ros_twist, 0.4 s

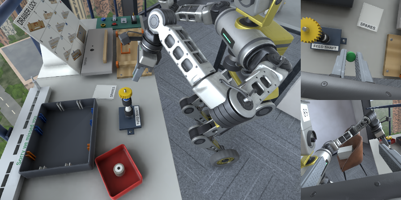R 343 -207 335, -10 99 -7, 99 10 -4, 110. L 509 160 142, 40 -4 -92, -11 -99 0, 19. Base. Camera 520 637 564, -8 -64 -76, -99 14 -1

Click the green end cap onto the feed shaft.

right_twist: {linear: {x: 0.000, y: 0.000, z: 0.000}, angular: {x: 0.00, y: 0.00, z: 0.00}}
right_gripper: {position: 0.110}
left_twist: {linear: {x: 0.072, y: 0.144, z: 0.108}, angular: {x: 0.01, y: -0.01, z: 0.28}}
left_gripper: {position: 0.000}
cmd_vel: {linear: {x: 0.000, y: 0.000}, angular: {z: 0.000}}
